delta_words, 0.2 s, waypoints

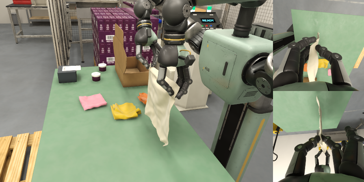R 61 293 759, 13 84 -52, 97 0 24, 0, tips 0 -3 144, 23 78 145, 0 9 149, -23 78 145. L 121 295 544, 5 99 -14, -96 1 -27, 0, tips 0 -1 142, 23 -15 146, 0 -12 150, -23 -14 146. Base. Camera 587, 2 48 88, 100 -4 0

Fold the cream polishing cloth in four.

R up 1t500525484i500501500m500455466r500501500 L up 1 away 2 tipaway 0t500481486i500500500m500526489r500500500 B500500500
